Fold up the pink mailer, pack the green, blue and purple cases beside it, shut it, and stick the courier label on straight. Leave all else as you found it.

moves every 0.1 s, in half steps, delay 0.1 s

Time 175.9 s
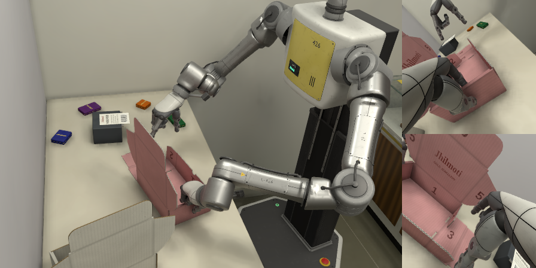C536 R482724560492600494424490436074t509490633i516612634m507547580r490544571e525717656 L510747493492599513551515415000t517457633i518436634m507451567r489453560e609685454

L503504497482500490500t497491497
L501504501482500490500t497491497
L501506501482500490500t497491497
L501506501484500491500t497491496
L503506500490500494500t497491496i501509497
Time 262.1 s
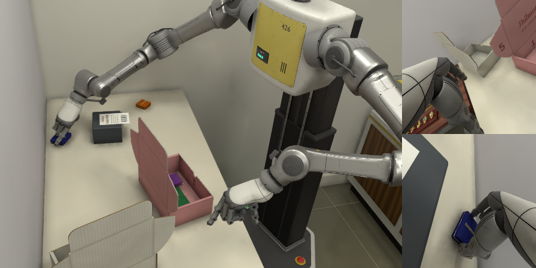C536 R382754591460591509477500403039t513519634i516602637m507547576r489543568e474683661 L535710448492600498597509521074t509510633i516387634m507453580r489457571e652653449

Rt500514498m500500497r500500497
Rt500514498m500500497r500501497
Rt500515498m500500497r500501497
Rt500515497m500500497r500501497
Rt500515497m500501498r500501498
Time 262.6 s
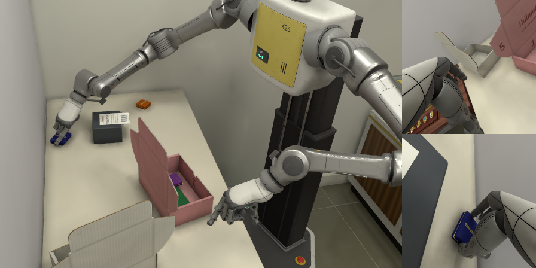C536 R382754591460591509477500403039t513519634i516602637m507547571r489544563e474683661 L535710448492600498597509521074t509510633i516387634m507453580r489457571e652653449

R501494501t500515497
R501482501t500515497m500502499r500502499
R501468501t500516497
R501454501t500516497
R501446501t500516497
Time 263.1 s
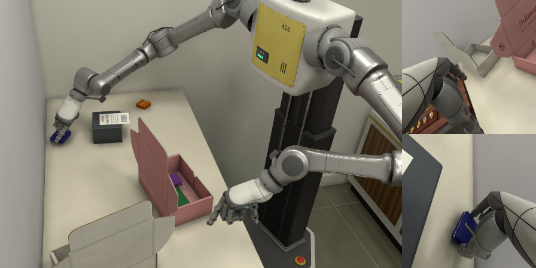C536 R382752591460591509477500403040t513519634i516602637m507549568r489546560e474682663 L535710448492600498597509521074t509510633i516387634m507453580r489457571e652653449

R501440501t500516497i501488501
R503454500t500516498
R501478501t500516497
Rt501517497i500490501
R501498501t501518497
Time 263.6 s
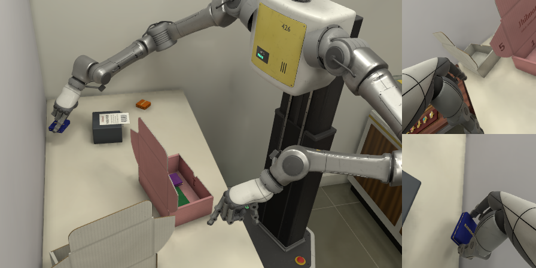C536 R382739591460591509477500403041t513517634i517600638m507549568r489547560e472678667 L535710448492600498597509521074t509510633i516387634m507453580r489457571e652653449

Rt501518497
R519482493500506500500t501518497
R550454477500522500500t501518497
R575440467500532500500t501518497
R584446465500536500500t501518497i499491501
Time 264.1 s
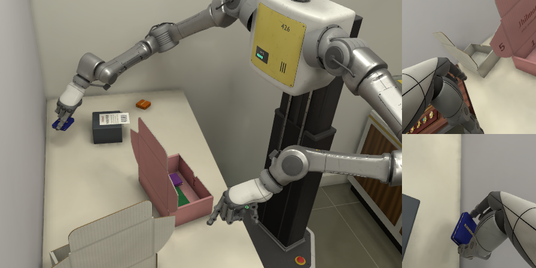C536 R387735589461591512470500404041t513517634i517600638m507549568r489547560e475680668 L534710448492600498597509521074t509510633i516387634m507453580r489457571e652653449

R591460466500534500500t501518497
R599478470500532500500t501518497
R602488478500532500500t501518497
R606494489500530500500t501518497
R609498498501526499500t501518497
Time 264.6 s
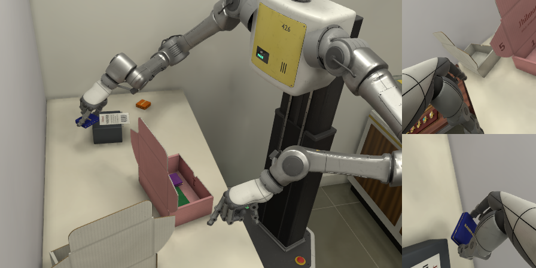C536 R415725581467591524440499420041t513517634i516600637m507549568r489547560e485693666 L535710448492600498597509521074t509510633i516387634m507453580r489457571e652653449

R609502503501524499500t501518497
R609504498501524499500t501518497
R606504489501522499500t501518497
R605506478501518499500t501518497
R604508467503516500500t501518497
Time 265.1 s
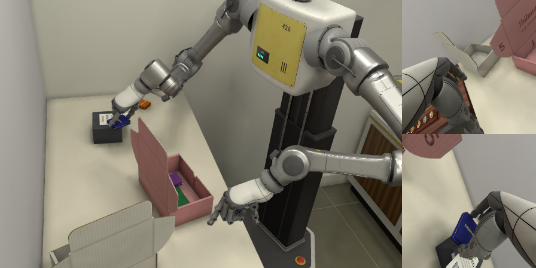C536 R444725580473592530424499435041t513517634i516600637m507549568r489547560e499705662 L535710448492600498597509521074t509510633i516387634m507453580r489457571e652653449

R599508457503514500500t501518497
R596510452501512499500t501518497e536534433
R590510443501510499500t501518497e532528427
R580508434501510499500t501518497e529524416
R568506424501508499500t501518497e530520406
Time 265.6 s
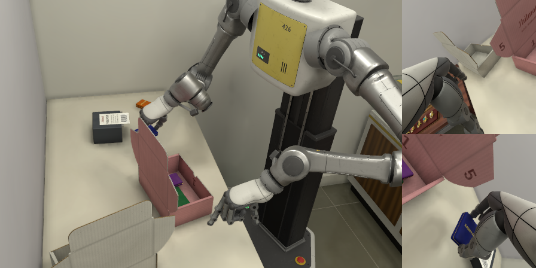C536 R470728567477591533417499444041t513517634i516600637m507549568r489547560e511715647 L535710448492600498597509521074t509510633i516387634m507453580r489457571e652653449

R557506414501506499500t501518497e535516397
R550504408500504497500t501518497
R548502406499504499500t501518497
R547502405500504500500t501518497
R548504406500504500500t501518497
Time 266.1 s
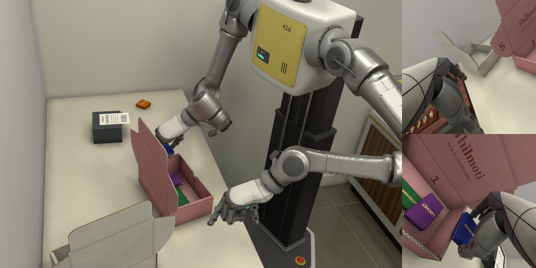C536 R483729545479591535414500449041t513517634i516600637m507549568r489547560e520719620 L535710448492600498597509521074t509510633i516387634m507453580r489457571e652653449

R546506412t501518497e515484417
R544510417497502500500t501518497e489476428
R541516421t501518497e466468435
R539520425t501518497e459462437
R528516447t501518497e470470452
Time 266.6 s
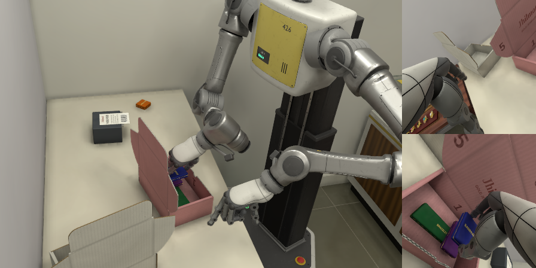C536 R496732521480591536413500451041t513517634i516600637m507549568r489547560e520713598 L535710448492600498597509521074t509510633i516387634m507453580r489457571e652653449

R513506477t501518497e487486478
R504500498t501518497i500492501e496496496
Rt501518497
Rt501518497
Rt501518497
